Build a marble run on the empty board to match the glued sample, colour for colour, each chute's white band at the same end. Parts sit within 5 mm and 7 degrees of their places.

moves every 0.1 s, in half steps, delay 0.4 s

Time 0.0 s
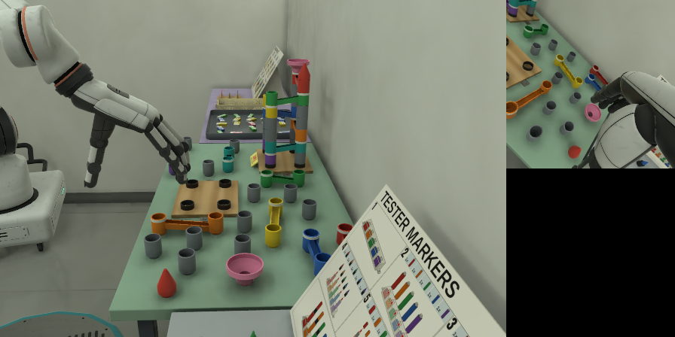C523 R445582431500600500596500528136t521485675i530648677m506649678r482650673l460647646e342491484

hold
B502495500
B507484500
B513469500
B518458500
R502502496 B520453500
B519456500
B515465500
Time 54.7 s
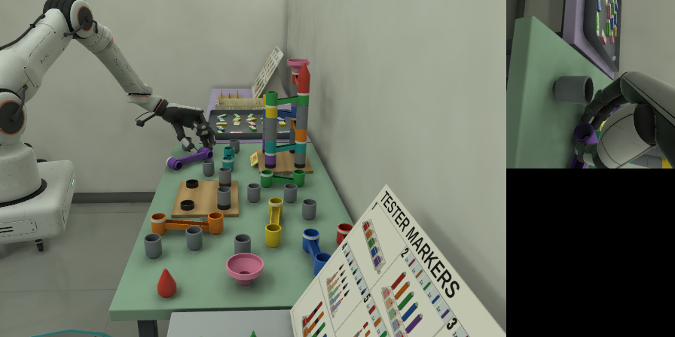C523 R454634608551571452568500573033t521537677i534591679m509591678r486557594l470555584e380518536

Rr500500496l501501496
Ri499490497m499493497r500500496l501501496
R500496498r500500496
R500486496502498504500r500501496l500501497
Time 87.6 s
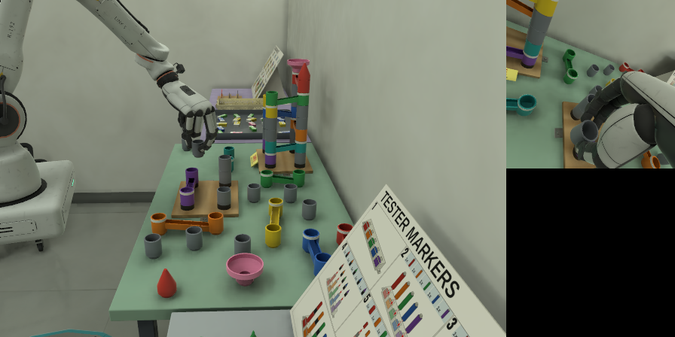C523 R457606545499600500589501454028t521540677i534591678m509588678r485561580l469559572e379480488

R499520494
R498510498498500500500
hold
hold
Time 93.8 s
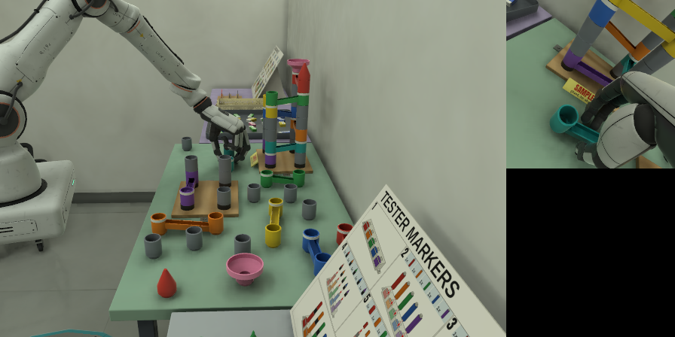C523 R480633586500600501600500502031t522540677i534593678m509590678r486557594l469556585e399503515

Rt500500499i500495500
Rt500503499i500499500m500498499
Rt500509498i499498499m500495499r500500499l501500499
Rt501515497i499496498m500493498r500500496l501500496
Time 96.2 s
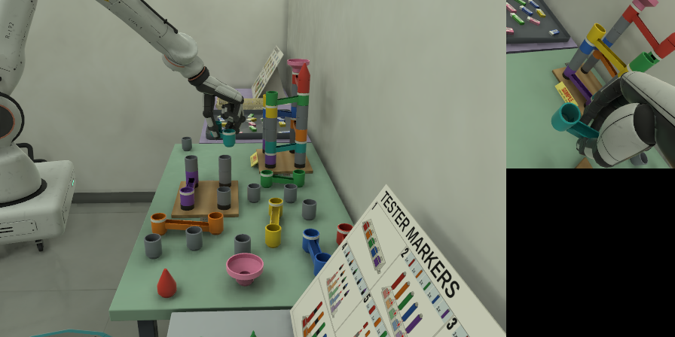C523 R477602562501600501585499553017t522546677i534585678m508584678r486560580l469560572e386480484

R496486461500480502500
R495484463500480500500
R494486457500478500500
R493488451500474502500
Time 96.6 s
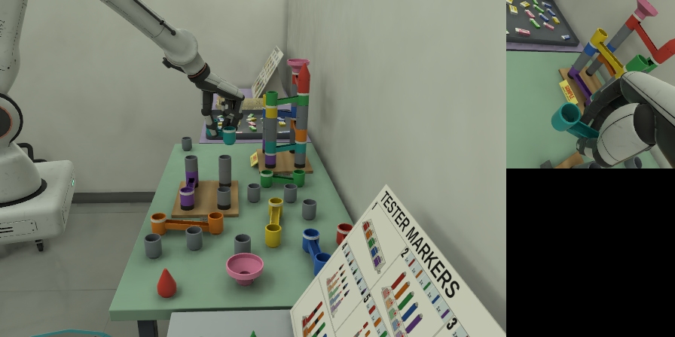C523 R476599555500600501576500565017t522546677i534585678m508584678r486560580l469560572e384478478

R493488445502472502500
R492490437502468502500
R493492431500466500500
R491498429500466500500
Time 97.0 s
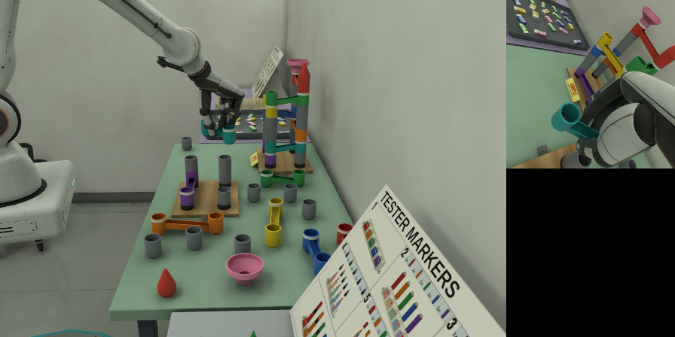C523 R475596547500600500566499575017t522546677i534585678m508584678r486560580l469560572e382477475

R491506429500466502500
R491514427500464504500
R491524425498464504500
R491534425498464502500
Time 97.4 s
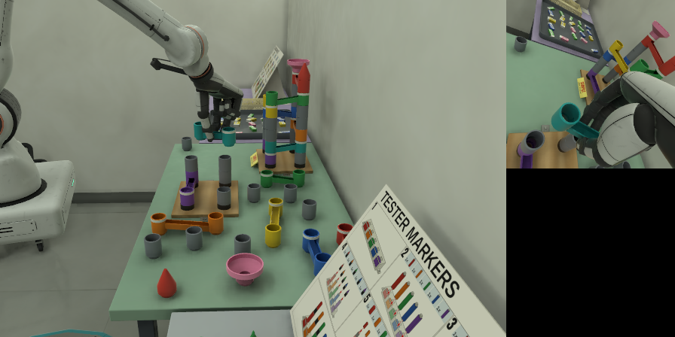C523 R473595532501600502543498590017t522546677i534585677m508584678r486560580l469560572e380476469

R491540429498466502500
R490548433498468504500
R491552445498474504500t500516495i498494498m500490496r500501499
R494550461498478504500
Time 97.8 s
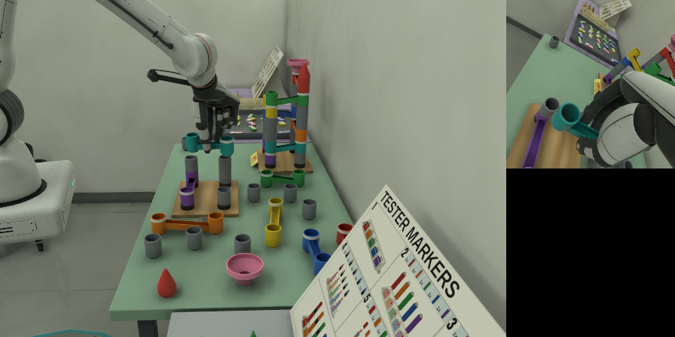C523 R471599517501600502517498598017t522546677i534585677m508584678r486560580l469560572e386477466

R494544475498484502500
R497534488498490502500
R498520496
R498508498
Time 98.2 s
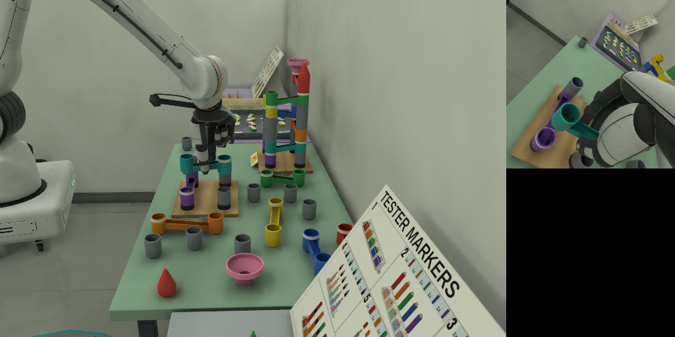C523 R469608506500600502499498600017t522546677i533585678m509584678r486560579l469560572e394480465

hold
hold
hold
R498498500
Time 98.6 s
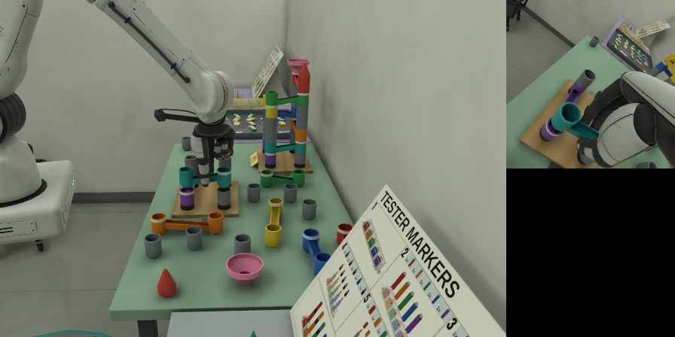C523 R469615504499600502492498600017t522546677i533585678m509583678r486561579l469560572e401483465

hold
R498498502
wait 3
R496504500498498498500
R496508500496496496500
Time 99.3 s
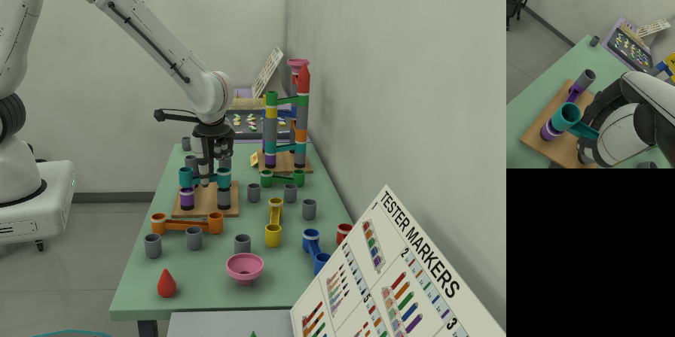C523 R469615504499600501492499600017t522546677i533585678m509583678r486561579l469560572e400483465

R498510500
R498508498
R498508498
R498510500
R498510500
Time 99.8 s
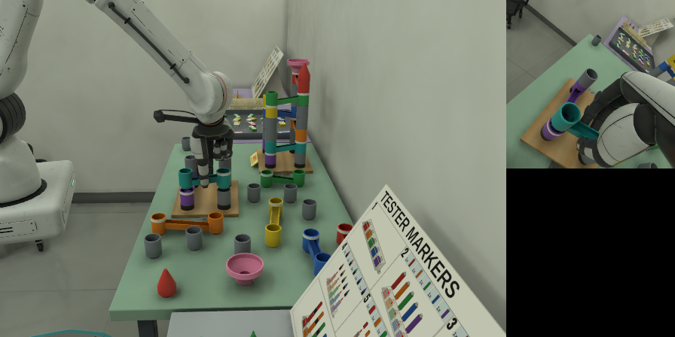C523 R469616504500600500491500600017t522546677i533585678m509583678r486561579l469560572e400483465

R496506500
R498504500t499515496i500494499
R498504500
hold
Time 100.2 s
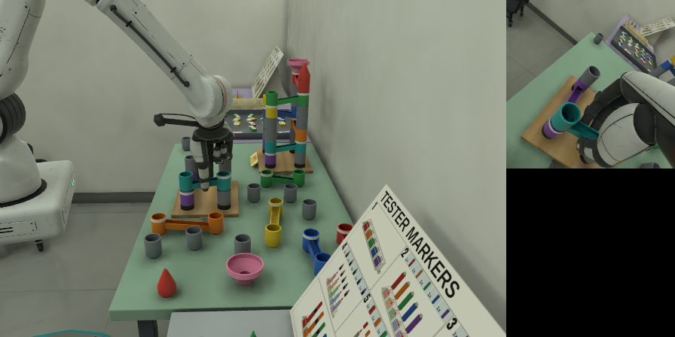C523 R469619504501600500491500600017t522546677i533585678m509583678r486561579l469560572e402484465

R498504498
hold
hold
Rt499508498i499497499m500495498
R498502498t501500500i500499500m500499500
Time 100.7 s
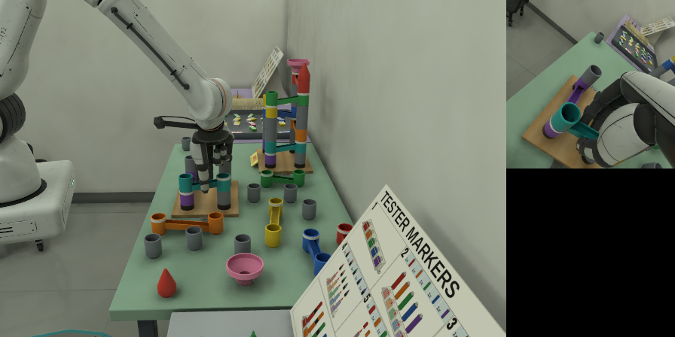C523 R469620504501600500491500600017t522545677i534585678m509584678r486561579l469560572e402484465

Rt500499500i500501500m500501500
Rt500499500i500502500m500502500
Rt500499500i500503500m500502500
Rt500498500i500503500m500503500
Rt499494500i500506500m500507500r500500504l501497503
Rt499497500r500498505l500498504
Rr500497510l501497508
Rl500499505
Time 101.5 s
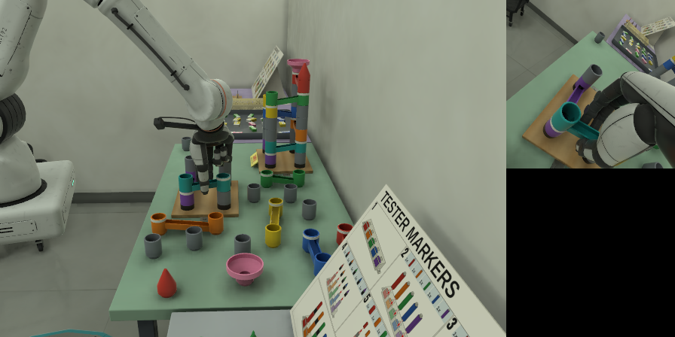C523 R469620504501600500491500600022t522543677i534587678m509586678r486561579l469560572e403484465

Rr500500505
Rr500500503l501500502
R498492500t500498500i500502500m500503500r500500503l501500502
R498476500t500493500i500508500m500508500l501500502
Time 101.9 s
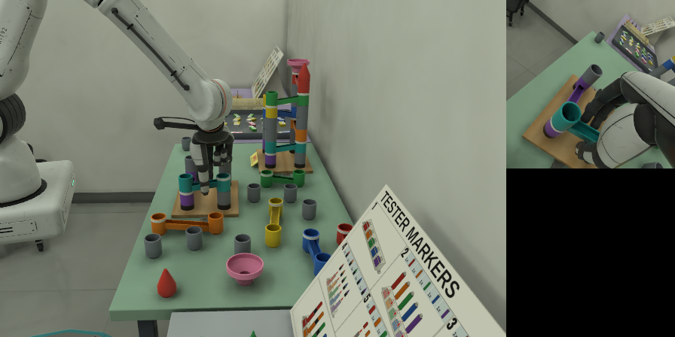C523 R469620504501600500491500600032t521539677i534593678m509592678r486558585l469557577e403484465

R498456496t500487500i500513500m500513500r500500502l500500502
R498440484t500487500i500513500m500513500
R497436464l501499502
R498448434500502502500
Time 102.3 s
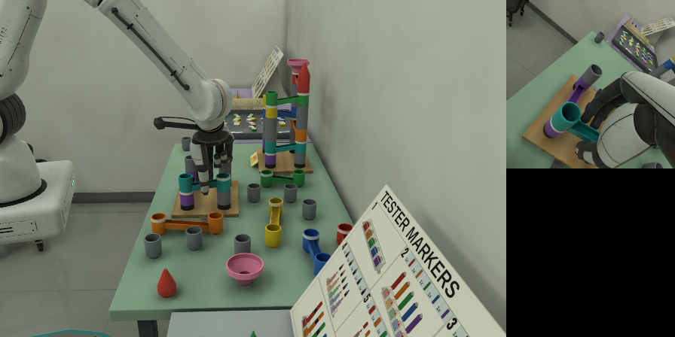C523 R469619504501600500491500600034t521538677i534594678m509594678r486558592l469556582e401484465

R498466411
R498482399500504502500
R496496395
R496514395498502502500
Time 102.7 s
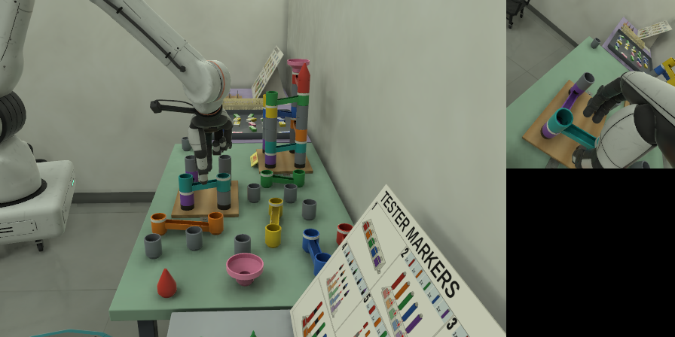C523 R468608500502600500491500600061t521525677i534608678m509608678r486558594l469556584e395480464

R497530401498502504500
R498542413498502504500
R499552430498502502500
R496554453
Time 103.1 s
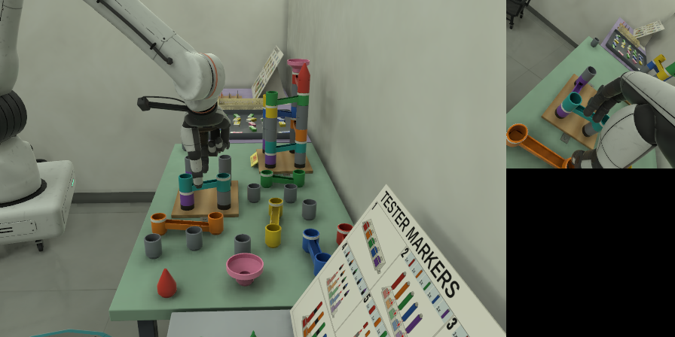C523 R468603477502600501493499600063t521524677i534609678m509609678r486558594l470555585e392480456

R496548474496502500500
R497536488
R498522496498500500500
R498510500
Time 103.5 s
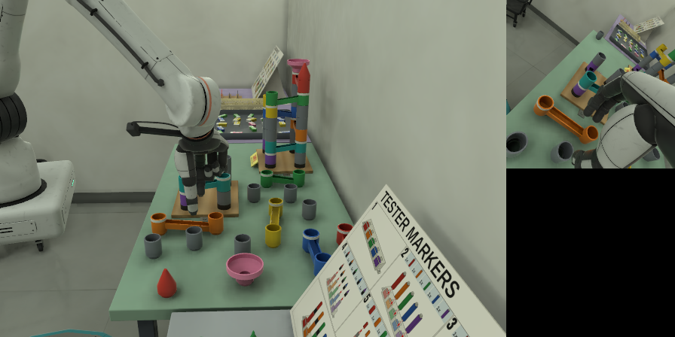C523 R467613460500600502495498600063t521524677i534609678m509609678r486558594l470555585e400484449

hold
hold
R498510500t500506500i500498500m500498500
R500524500t500509500i500494500m500494500
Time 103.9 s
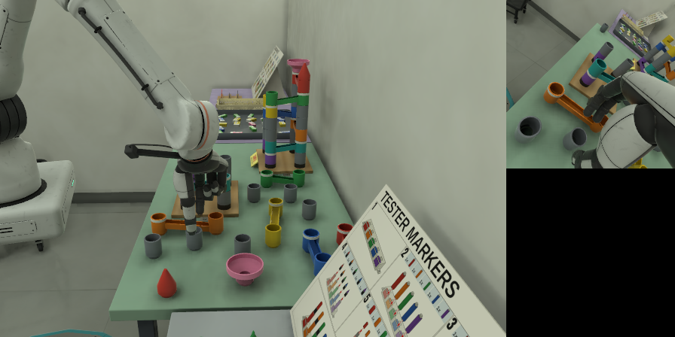C523 R467620457500600501496499600063t521524677i534609678m509609678r486558594l470555585e403486448

R498532500
R498532500t500506500i500494500m500494500
R498528500498500498500t500506500i500494500m500494500
R498522500t500506500i500494500m500494500
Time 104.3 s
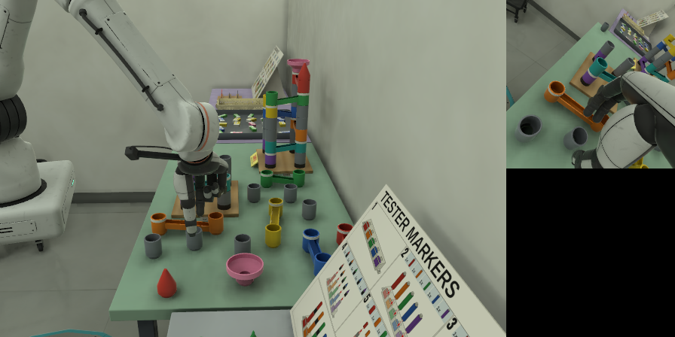C523 R467621457500600500496500600062t521526677i534608678m509609678r486558594l470555585e403486448

R498514502t500506500i500494500m500494500
R498508500t500506500i500494500m500494500
Rt500506500i500494500m500494500
R500500500t500502499i500498499m500499499
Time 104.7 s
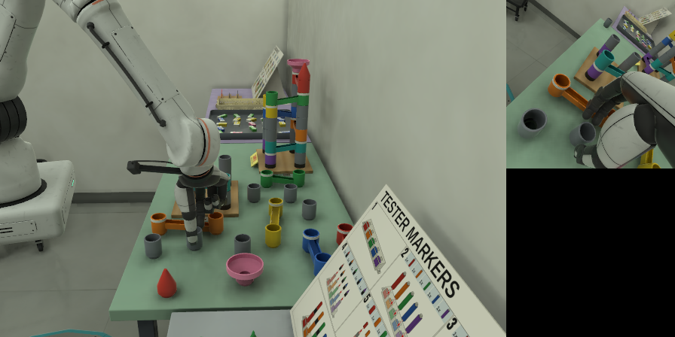C523 R467629457500600499495501600041t521536677i534599678m509599678r486558594l470555585e408489446

Rt501508498i499497499m499497499r500500499l500500499
Rt501514496i499495499m499495498r500500496l500500496
Rt501517495i499492498m500493497l501500496
Rt501515496r500500496l501501496
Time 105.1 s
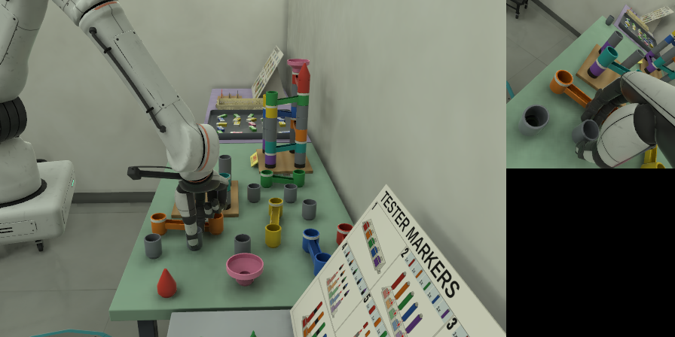C523 R467631457500600499495501600032t521540678i534593678m509594679r486558594l470555585e409489446

Rt501515496i499491497m500492497r500500496l501501496
Ri498491498r500500496
R498496500r500501496l500501497
R498480500t502516496r500501496l500501497
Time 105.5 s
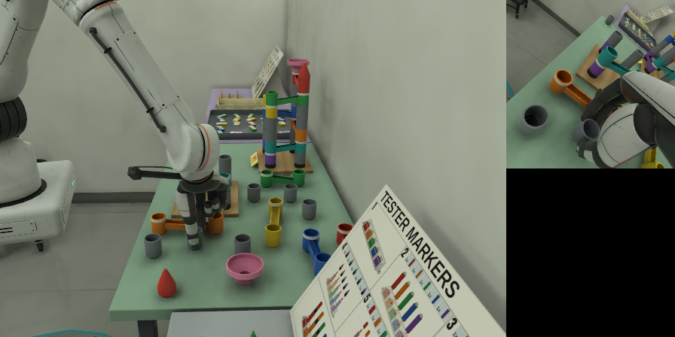C523 R467631457500600499495501600030t521543677i534594678m509594678r486557590l470555581e409489446

R498460504500502500500
R494438518r499501496l500501497
R493424535502504500500
R491422555500506502500
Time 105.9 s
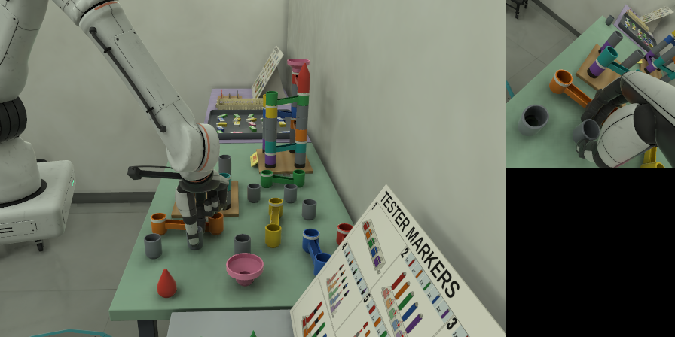C523 R467629457500600499495501600029t521543677i534593678m509593678r486558584l470557576e408489446

R487428571500508502500r500502498l500501499
R484434581502508502500
R484438585502508502500
R485446589502508500500
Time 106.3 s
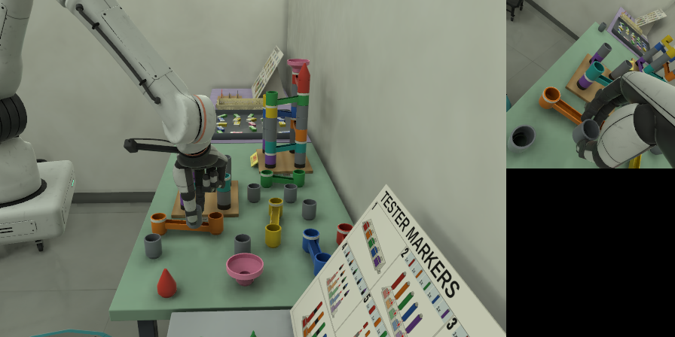C523 R467616463501600500498500600029t521543677i534593678m509593678r486559581l469558573e400484450

R483452593504510500500
R483458595504510500500
R483464597504510500500
R482470601504510500500
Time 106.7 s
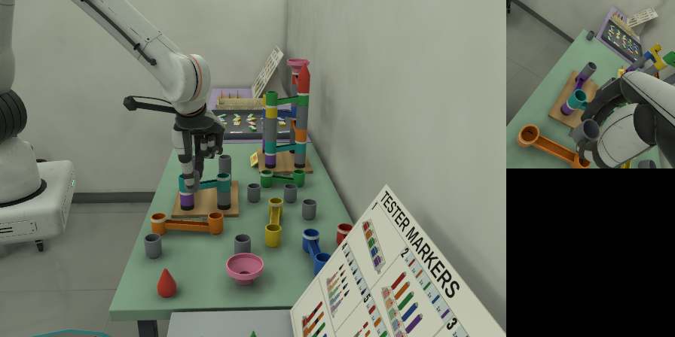C523 R463601483500600499505501600029t521543677i534593678m509593678r486560580l469559572e384477459

R482478601504508500500
R480486603504508500500
R482496603502508500500
R483508597504508500500
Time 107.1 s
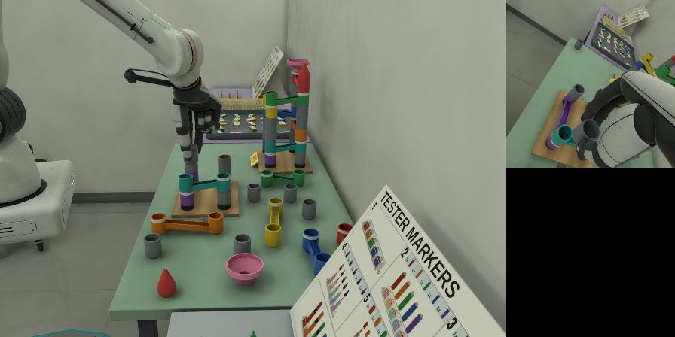C523 R460593505499600499513501599029t521543677i534593678m509593678r486560580l469559572e374475463

R484520585504506500500
R488534559504506498500
R495540536
R496534516504502498500
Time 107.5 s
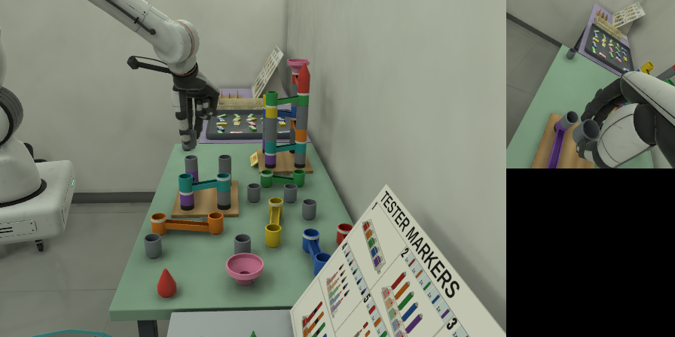C523 R457592525498600499518501598029t521543677i534593678m509593678r486560580l469559572e372474465

R498526504
R500512498
hold
hold
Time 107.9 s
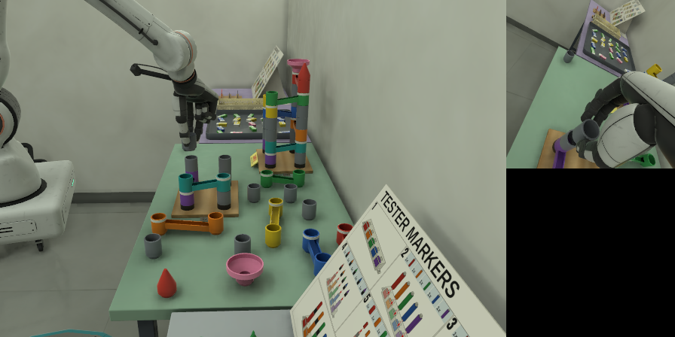C523 R455599537498600500521501598029t521543677i534593678m509593678r486560580l469559572e377475469

hold
hold
hold
R500500498
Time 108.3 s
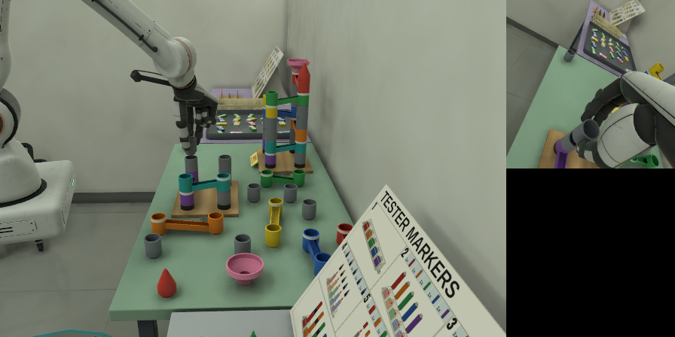C523 R455601537498600501521499598029t521543677i534593678m509593678r486560580l469559572e378476470

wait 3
R500504498t503515496m500493498r499501499
R500512498502500502500
R500514498
R500512498
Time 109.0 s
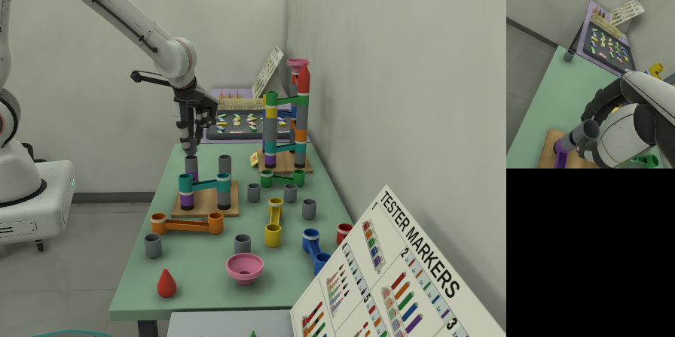C523 R455602537498600501521499598029t521543677i534593678m509593678r486560580l469559572e379476470

R498512498
R498512498
R498508500
R498504500
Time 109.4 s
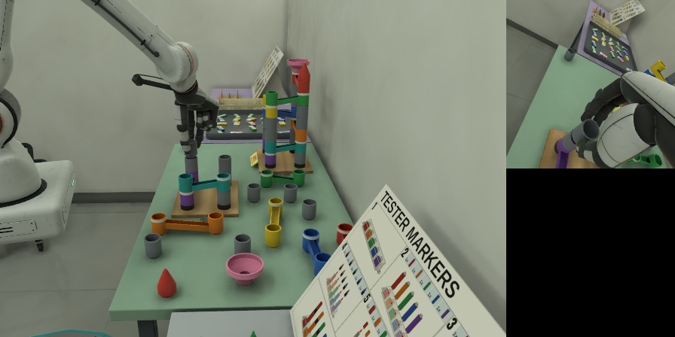C523 R455605537497600502521499598030t522542677i534593678m509593678r485561579l469559572e381476470

hold
hold
Rt501508498i499495499m500496499
Rt500499500i500499500m500499500
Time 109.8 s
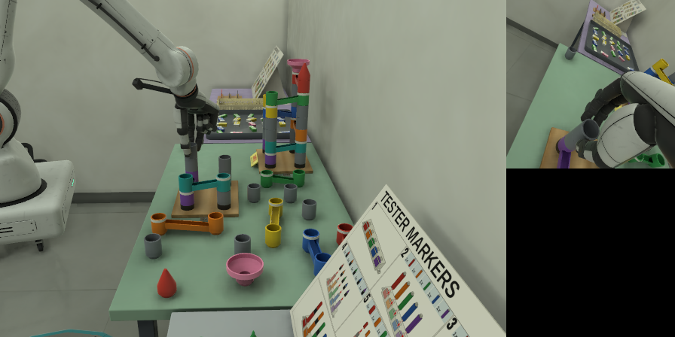C523 R455606537497600502521499598029t522542677i534593678m509593678r485561579l469559572e382477471

Ri500501500m500501500
Rt500499500i500502500m500502500
R498500498t500499500i500503500m500503500
Rt500498500i500503500m500503500
Rt500491500i500507500m500508500r500498505l501498504
Ri500505500m500506500l500498504
Rm500503500r501496506l501497508
Rr500498507l501499505
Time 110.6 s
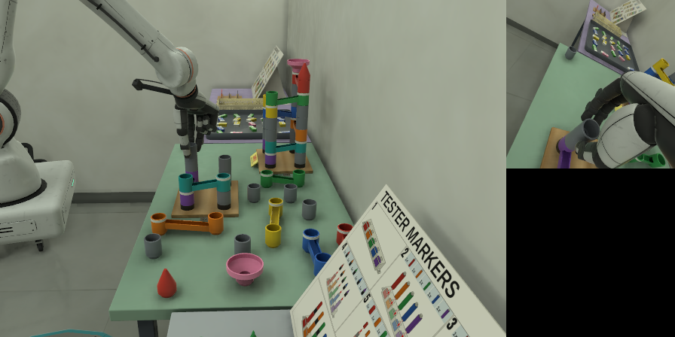C523 R455607537497600502521499598034t521540677i534596678m509596678r485561579l469559572e382477471

Rr500499506l501500504
Rr500501505l501500502
Rr500500503l500500502
Rr500500503l500500502
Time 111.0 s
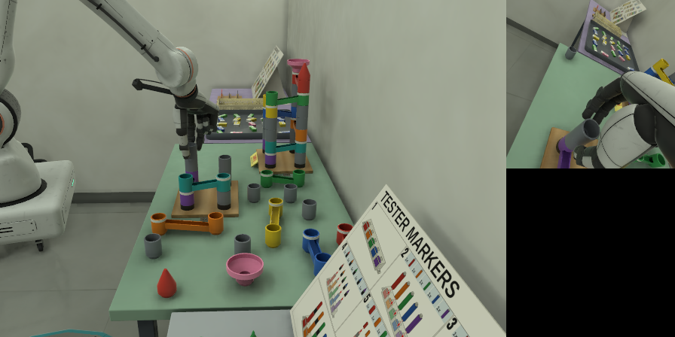C523 R455607537497600502521499598049t521532677i534602679m509602678r486558585l469557577e382477471

R498484498t500494500i500506500m500506500l500500502
R498466498t500493500i500507500m500507500
R497444486l501499501
R495430467
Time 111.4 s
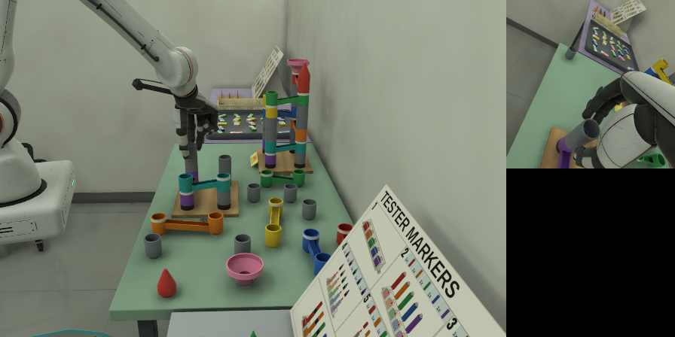C523 R455607537497600502521499598049t521531677i534602679m509602678r486557592l469556582e382477471

R493428443
R491438421
R491452405498500502500
R492462399
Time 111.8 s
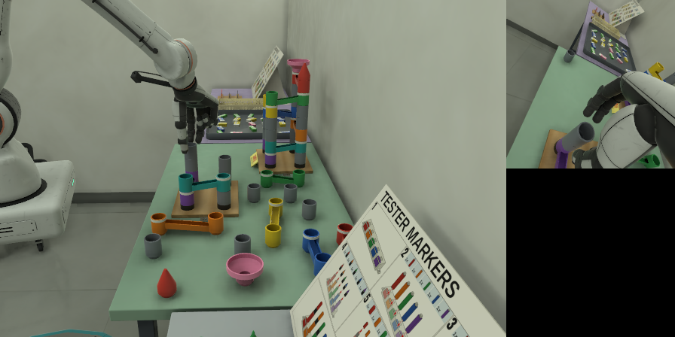C523 R455600536498600502521499598062t521525677i534608679m509609678r486557594l469556584e378476469

R490478395496500502500
R488492392
R488506392496500502500
R490516393
